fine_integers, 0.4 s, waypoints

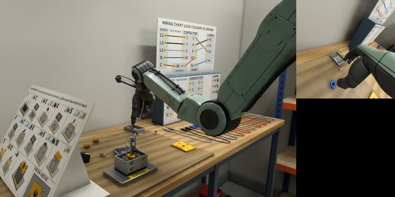R 723 161 111, 15 15 -98, 77 -64 2, 73, tips 20 10 149, 31 102 150, 8 102 150, -13 48 79. Base. Camera -262 517 399, 91 -37 -19, -38 -93 2
72292,16146,11107,-27656,-13006,-3053,7298,1953,992,14853,3112,10214,14998,826,10185,14961,-1330,4838,7933,0,0,0

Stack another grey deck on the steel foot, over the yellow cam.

81137,13082,6413,-30045,-7134,-2645,7248,1970,1014,14823,3107,10191,14920,823,10189,14957,-1328,4837,7943,-23,0,-3
